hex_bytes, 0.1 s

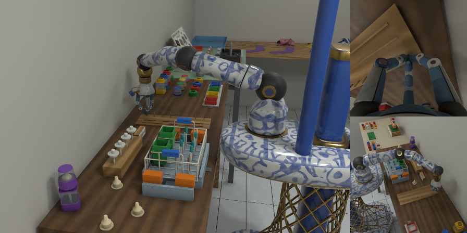R -150 644 1520, -1 100 0, -32 0 95, 6, tips 0 -13 147, 10 6 146, -8 5 147. Base. Camera 686, 0 41 91, 100 1 0

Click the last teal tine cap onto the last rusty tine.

8097D8732800800800FFF800800800800800800800800800800800800
